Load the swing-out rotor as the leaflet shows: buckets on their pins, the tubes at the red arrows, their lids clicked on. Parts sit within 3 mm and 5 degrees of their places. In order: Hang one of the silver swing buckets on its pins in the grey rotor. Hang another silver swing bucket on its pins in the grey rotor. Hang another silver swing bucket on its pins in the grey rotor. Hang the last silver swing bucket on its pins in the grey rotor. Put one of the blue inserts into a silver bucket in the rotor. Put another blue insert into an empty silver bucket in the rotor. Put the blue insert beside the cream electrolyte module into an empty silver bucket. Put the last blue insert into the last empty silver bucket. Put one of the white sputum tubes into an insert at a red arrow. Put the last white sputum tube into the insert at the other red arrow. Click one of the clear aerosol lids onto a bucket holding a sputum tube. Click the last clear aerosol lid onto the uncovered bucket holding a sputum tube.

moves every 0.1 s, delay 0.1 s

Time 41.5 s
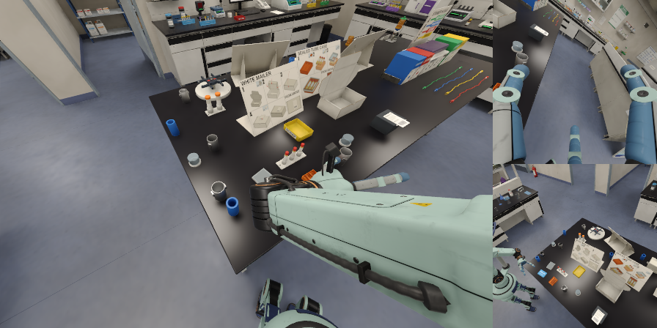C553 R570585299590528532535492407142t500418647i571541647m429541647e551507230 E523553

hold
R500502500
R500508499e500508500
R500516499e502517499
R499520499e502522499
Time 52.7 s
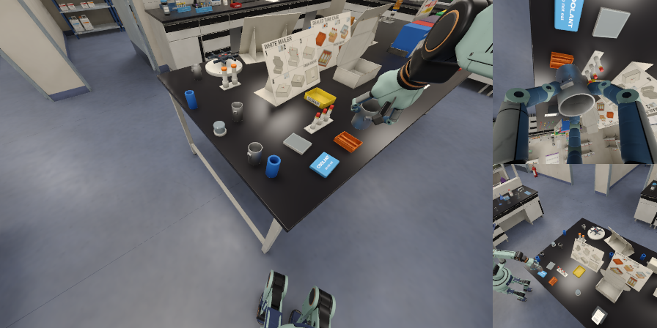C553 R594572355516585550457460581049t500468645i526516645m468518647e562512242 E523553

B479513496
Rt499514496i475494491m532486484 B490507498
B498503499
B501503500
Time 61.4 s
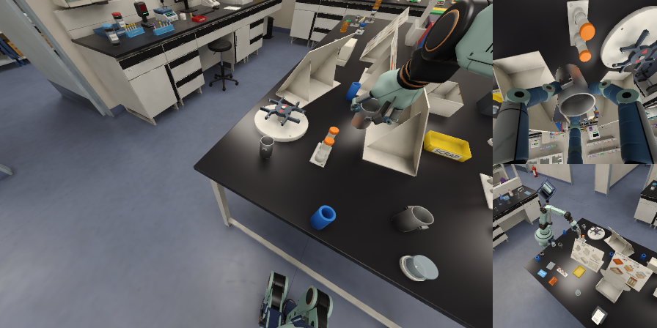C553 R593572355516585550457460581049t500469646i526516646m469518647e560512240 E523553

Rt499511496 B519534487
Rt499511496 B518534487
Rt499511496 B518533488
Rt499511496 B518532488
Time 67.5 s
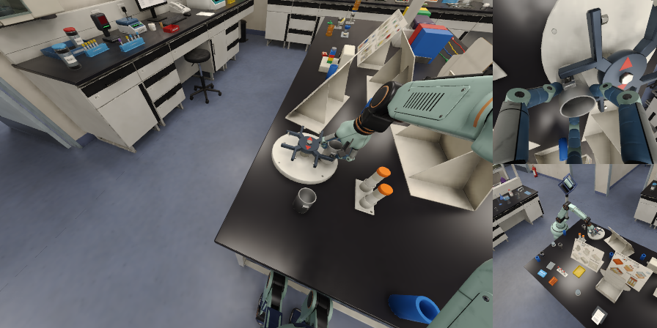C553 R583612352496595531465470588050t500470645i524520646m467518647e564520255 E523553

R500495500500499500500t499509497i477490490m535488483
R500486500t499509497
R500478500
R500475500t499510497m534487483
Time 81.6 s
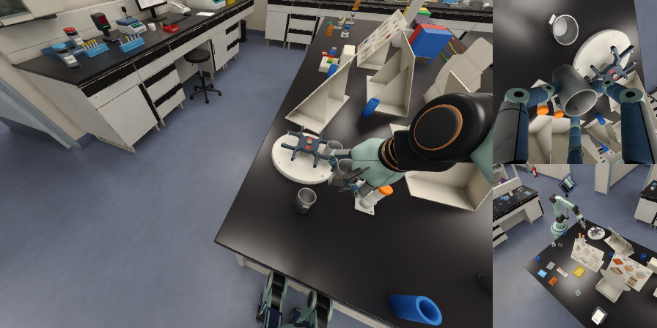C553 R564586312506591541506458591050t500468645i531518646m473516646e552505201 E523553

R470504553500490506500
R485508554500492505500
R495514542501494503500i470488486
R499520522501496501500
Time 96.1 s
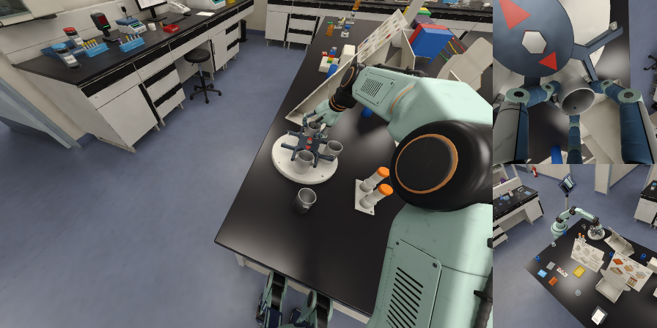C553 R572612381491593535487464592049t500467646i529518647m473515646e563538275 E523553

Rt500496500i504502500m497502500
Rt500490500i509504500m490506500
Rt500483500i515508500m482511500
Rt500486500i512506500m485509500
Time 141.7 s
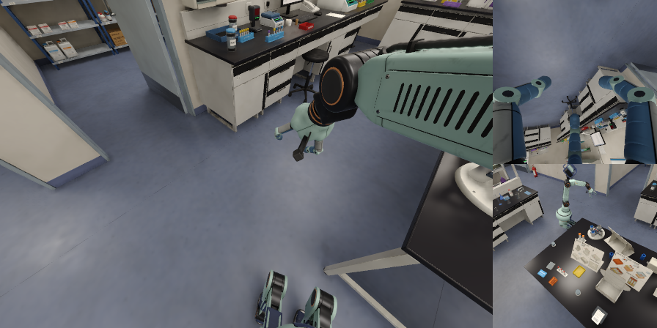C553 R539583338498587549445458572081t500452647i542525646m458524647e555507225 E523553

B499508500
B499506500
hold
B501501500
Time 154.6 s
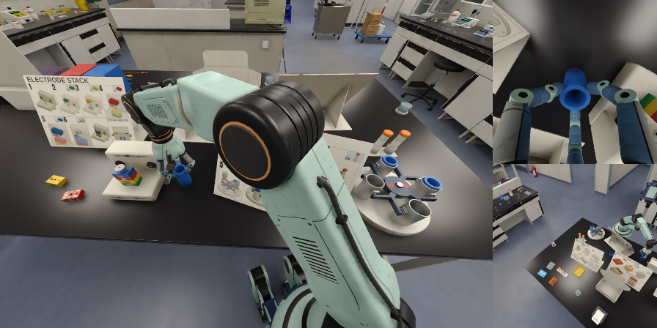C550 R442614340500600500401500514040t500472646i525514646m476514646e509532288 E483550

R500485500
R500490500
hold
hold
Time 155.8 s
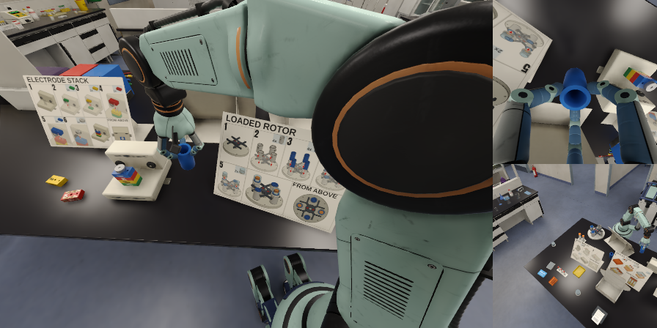C550 R457583336485598515405481526040t500472646i525514646m476514646e529515274 E483550

R536443490507512509500
R537446494502513505500
R540448499499514502500
R544454505498514500500i476488488m523486488
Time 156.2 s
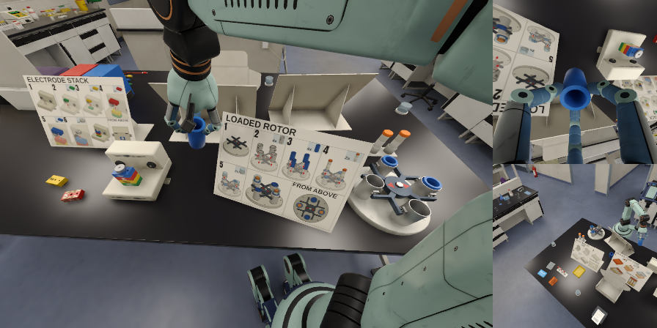C550 R473558333477594527415467542040t500472646i525514646m476514646e549507258 E483550

R549460510498515500500
R553468516498516499500
R557476522498516499500
R558485526499516499500
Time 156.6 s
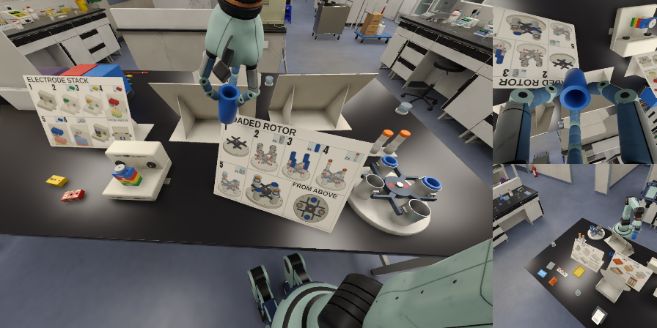C550 R496542338483594529428468561040t500472646i525515646m476514646e554506251 E483550

R559491527500517499500
R562495525500518499500
R563498521500518499500
R565501517500518500500
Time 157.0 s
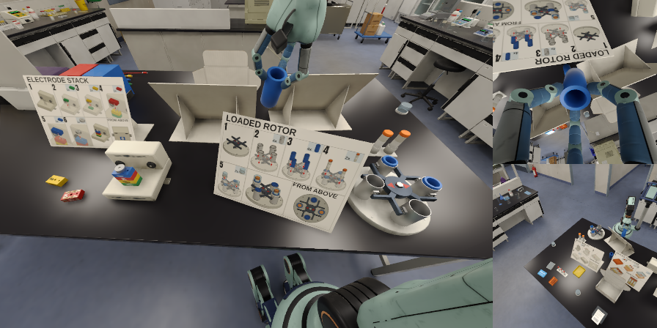C550 R523538348490594532446468578040t500472646i525515646m476514646e551506249 E483550

R565504512500518500500
R567507509500518499500
R568509506500518499500
R568510504500518499500
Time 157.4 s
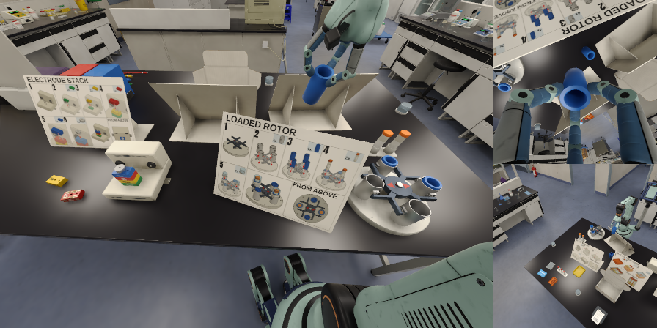C550 R552540353497594533468468589040t500472646i525515646m476514646e547506249 E483550

R567512502500518499500
R566515498500517499500
R564517493500516499500
R562522486499516499500
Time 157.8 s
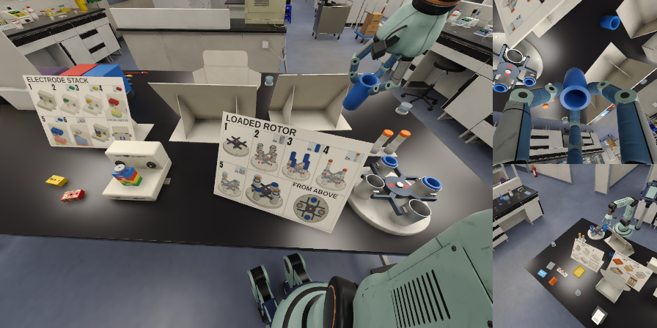C550 R581545352506594533492467594040t500472646i525515646m476514646e545507253 E483550

R559528480499517500500
R550532472499516500500
R544535464497515501500
R538536458493514503500
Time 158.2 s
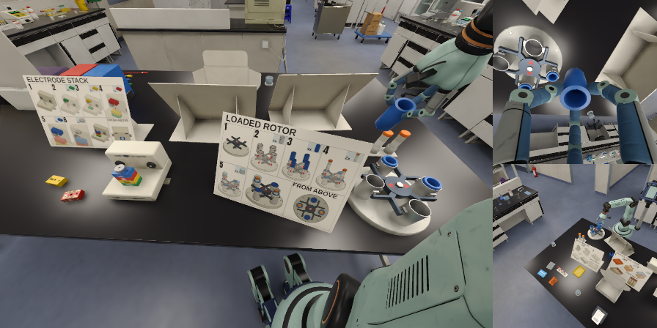C550 R605557342512595530516468594040t500472646i525515646m476514646e544507255 E483550

R534536456489513505500
R531535453487512507500
R528535449486511508500
R525532449488510508500
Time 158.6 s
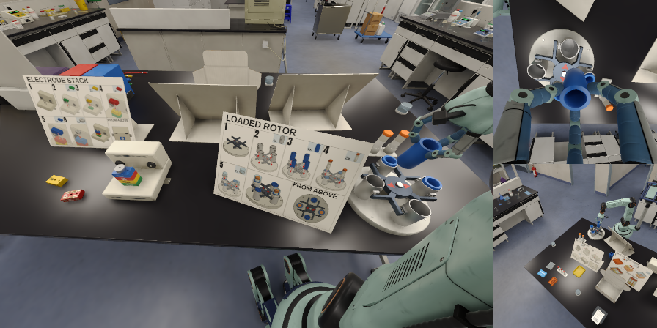C550 R619573321507599514536485592040t500472646i525515646m476514646e546507257 E483550

R521529452490508507500
R515522462494506504500
R509516473496504502500
R505508486
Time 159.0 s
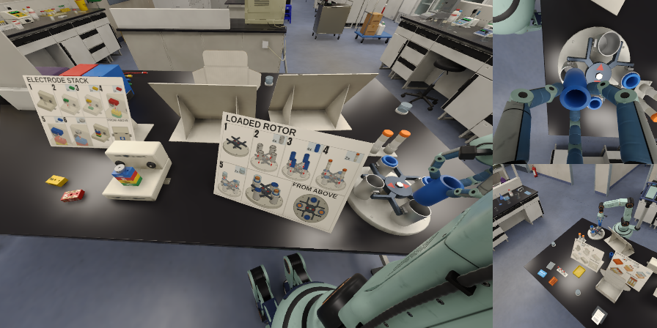C550 R626584302500600502546498589040t500472646i525515646m476514646e550508260 E483550

R502503496
hold
hold
R502503502
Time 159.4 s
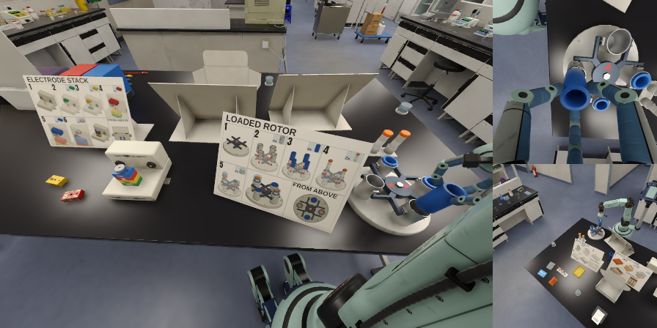C550 R627585300499600501547500588040t500472646i525515646m476514646e551508261 E483550

R503506503500500499500
R502509502
R500510501
R499510500
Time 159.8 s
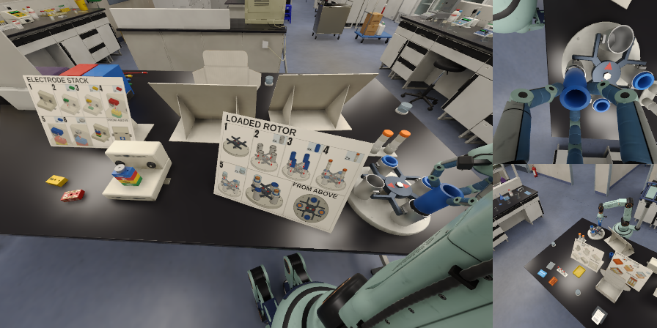C550 R628588301500600501547499588040t500472646i525515646m476514646e552508261 E483550

R500510500
R500513500501500499500
R500517500
R500521500500500500500
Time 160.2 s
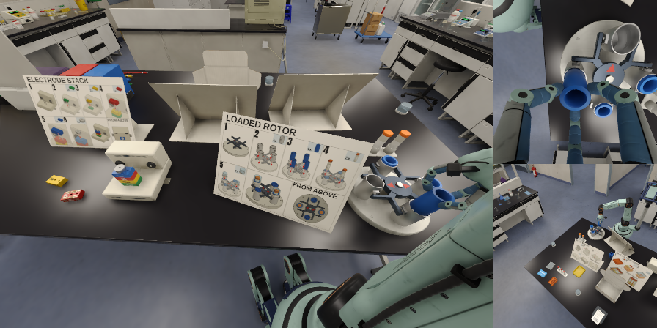C550 R628594301501600501547498588040t500472646i525515646m476514646e553508262 E483550

R500523500
R500522500
R500521499
R499516499
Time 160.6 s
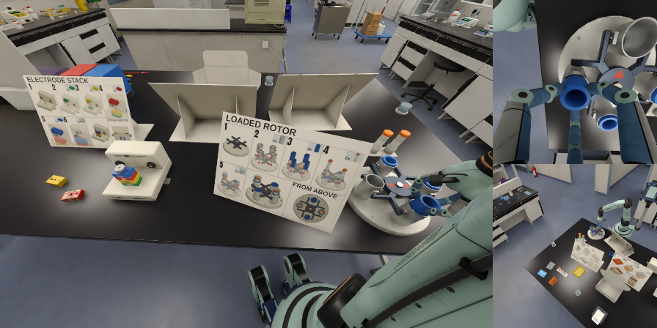C550 R628605301501600501547499588040t500472646i525515646m476514646e556509264 E483550

R499509500
R500504500
hold
hold
Rt500509497i487493495m512493495
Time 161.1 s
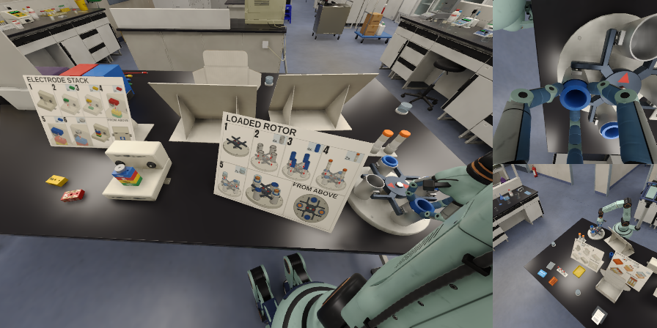C550 R628607301501600501547498588040t500472646i525515646m476514646e557509264 E483550

Rt500501500i499500500m501500500
Rt500498500i502501500m498501500
Rt500496500i503502500m497502500
R500501500t500490500i509505500m491505500
Rt500481500i516509500m482510500
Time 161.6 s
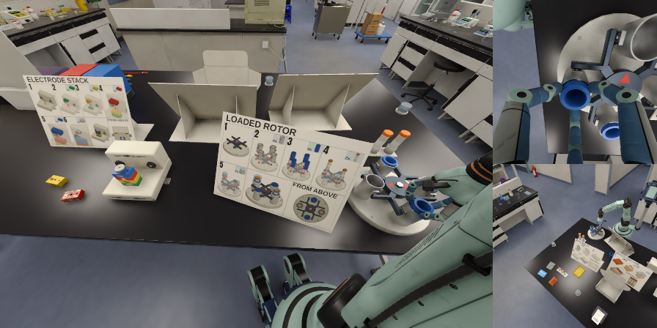C550 R628608301501600501547499588045t500469646i527516646m474515646e557509264 E483550

Rt500485500i513507500m485508500
Rm491505500
hold
hold
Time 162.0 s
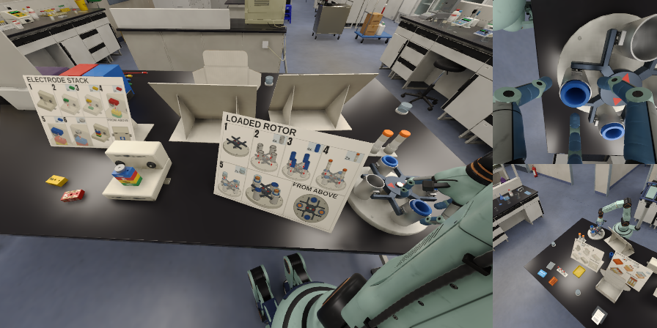C550 R628608301501600501547499588079t500452646i541524646m459524646e557509264 E483550

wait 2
R501495504
R501486511500499500500
R501481525500495500500
R501480544501491500500
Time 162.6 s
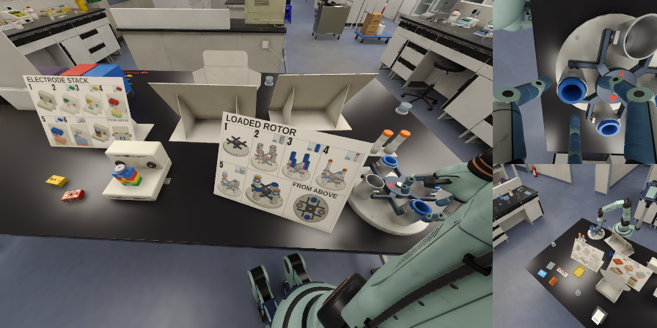C550 R628605303501600501546499589080t500452646i542524646m458524646e557509264 E483550

R499484558502489499500
R496489564503486499500
R490494566504484499500
R485498565504483499500
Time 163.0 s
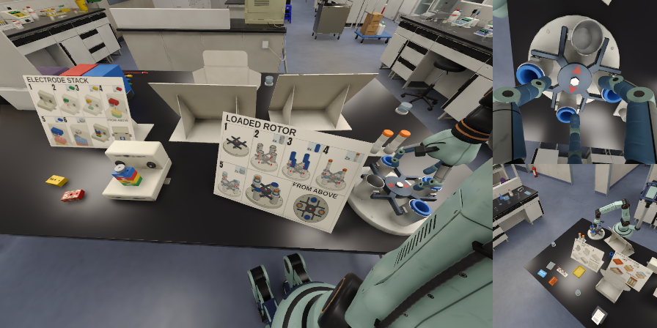C550 R627598326502600503531497595080t500452646i542524646m458524646e562511271 E483550

R477501560504481499500
R466504556503480500500
R456506548502479501500
R448508538502479501500
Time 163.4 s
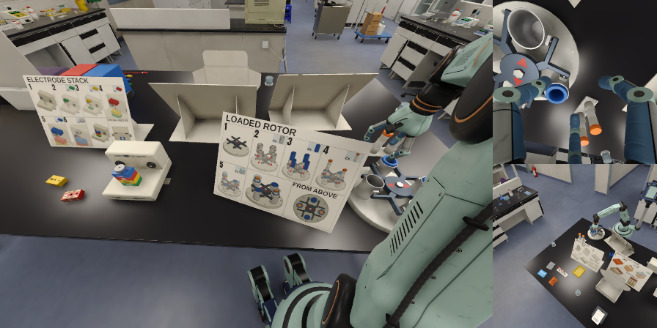C550 R617598353501600507503493600080t500452646i542524646m458524646e565516281 E483550

R442508532502478501500
R440508527502478501500
R438508525502479501500
R437507524502479501500
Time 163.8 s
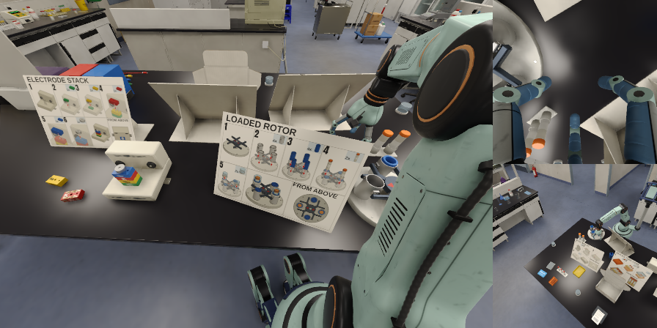C550 R593601368498600508471491595080t500452646i542524646m458524646e560518286 E483550

R438506523501480502500
R438505523500480502500
R438504523499481502500
R437503522499483502500
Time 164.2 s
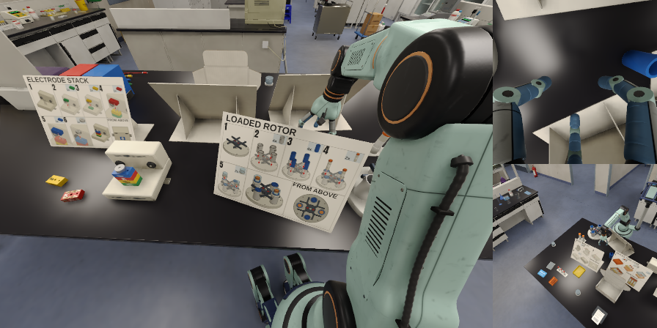C550 R565604379494600508443490582080t500452646i542524646m458524646e554520291 E483550

R438503521499485502500
R441502518499487502500
R449501514499490502500
R462501508500494501500
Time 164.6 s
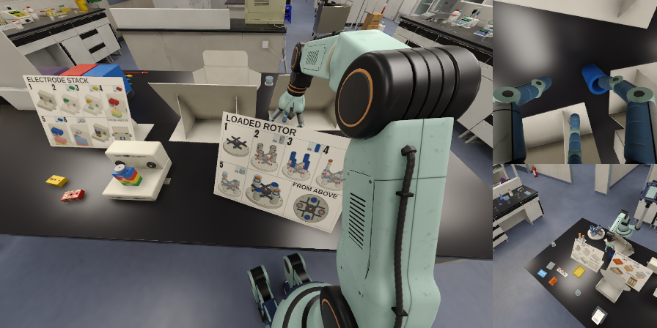C550 R537605388491600504426491566080t500452646i542524646m458524646e547527300 E483550

R478500503500497501500
R491500501
hold
hold
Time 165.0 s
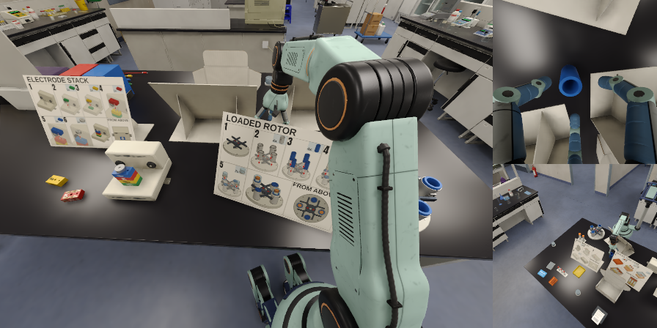C550 R526605390490600502422491562080t500452646i542524646m458524646e543530303 E483550

hold
R503507501501499500500t500505500i496498500m504497500
R505516503
R504520502t500505500i496498500m504498500
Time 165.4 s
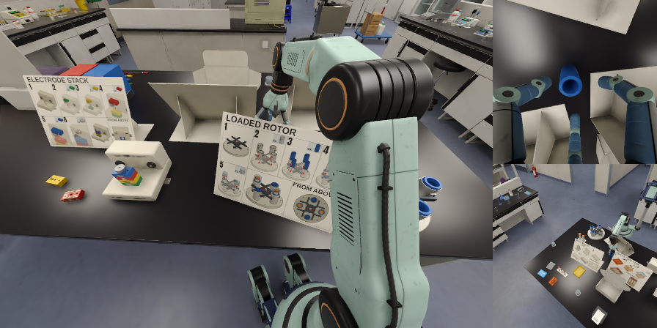C550 R527606390490599503421490561079t500453646i541524646m459524646e543530303 E483550

R502520500t500505500i496498500m504498500
R500517500t500501500i499499500m501500500
R500513500t500505499i493496499m507496499
R500507500t500502500i497498500m503499500
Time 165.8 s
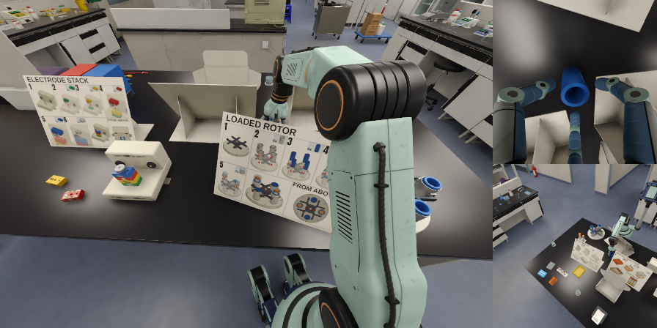C550 R528614391490599503421490561068t500459646i537521646m463521646e543532305 E483550

R500503500t500508499i491495498m509495498
Rt500500501i501500501m499500501
Ri502501501
Rt500503501i498499501m502498501
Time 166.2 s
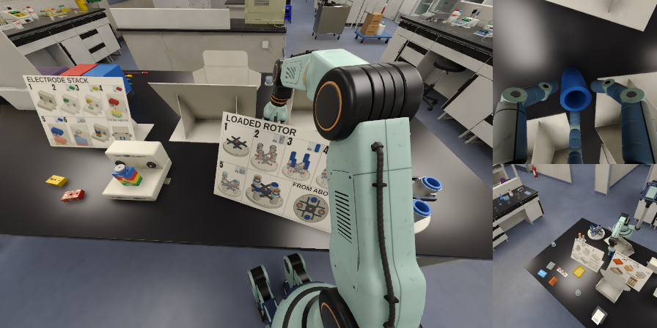C550 R528616391490599503421490561055t500464646i531518645m469518646e543532305 E483550

Rt500505500m504498500
Rt500506500m505498500
Rt500506500i496498500m505498500
Rt500505500i496498500m504498500
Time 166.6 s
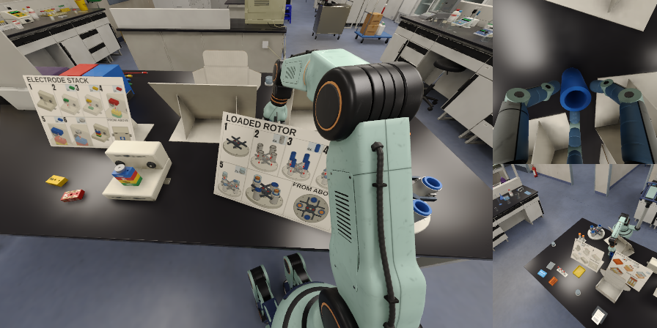C550 R528616391490599503421490561051t500467647i530517647m471517647e543532305 E483550

Rt500506500i496498500m504497500
Rt500503500i496497500m504497500
Ri499499500m501499500
Rt500509497i490494496m510494496
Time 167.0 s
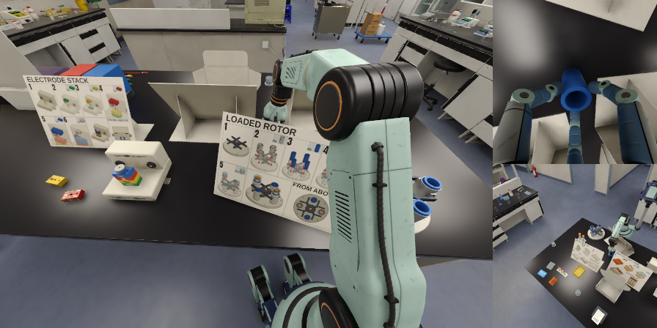C550 R528616391490599503421490561043t500471647i527516647m474515647e543532305 E483550

R500500500t500516493i481489491m519489491
R500499500t500521491i475485487m525486487
R500492500t500520491
R500484500
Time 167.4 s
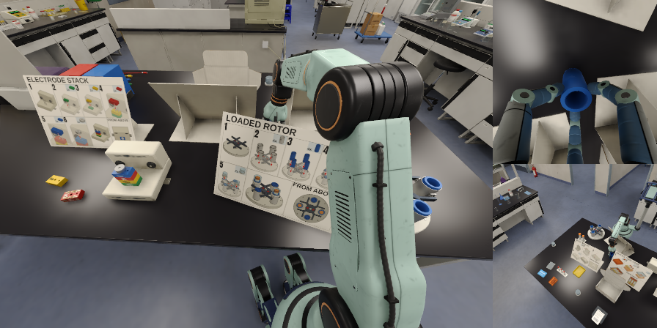C550 R528616391490599503421490561040t500473646i525515646m476514646e543532305 E483550

R500482500
R500485500
R500492500
R500497500
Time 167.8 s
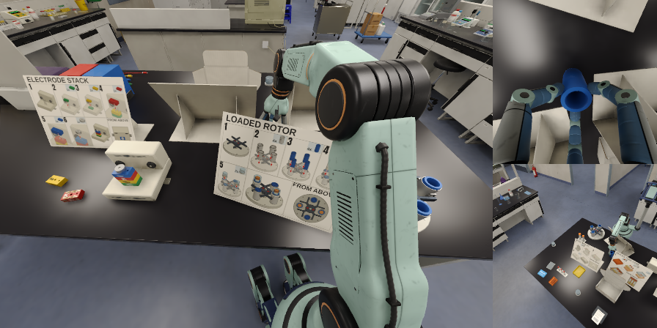C550 R528609391490599503421490561040t500473646i525515646m476514646e543531304 E483550

hold
hold
R512495495501502500500
R526489490501504500500
R541480484503507500500
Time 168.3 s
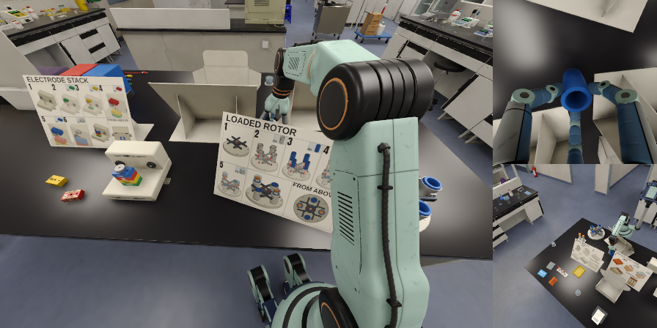C550 R530608390490599504422490562040t500473646i525515646m476514646e544530302 E483550

R551475480506511499500
R556471478507514499500
R557470478507515498500
R556469479506516498500
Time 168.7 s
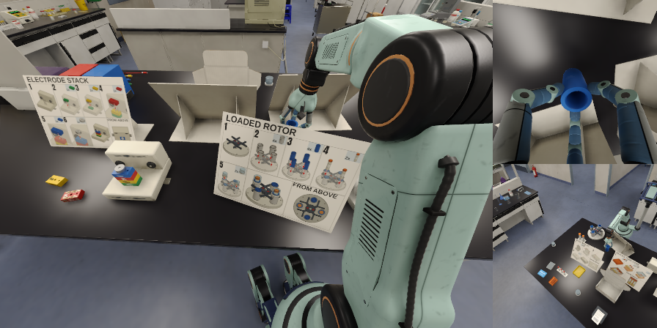C550 R551598382492599513433485572040t500473646i525515646m476514646e550519289 E483550

R555468477505517499500
R554468472503518499500
R550471467499518500500
R546480459496518501500
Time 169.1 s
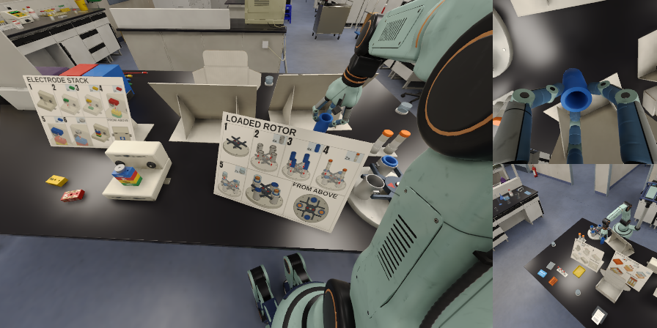C550 R576584371498597523453479586040t500473646i525515646m476514646e553512275 E483550

R543491451494517502500
R537503446493516502500
R533512443492515503500
R529516442492514503500
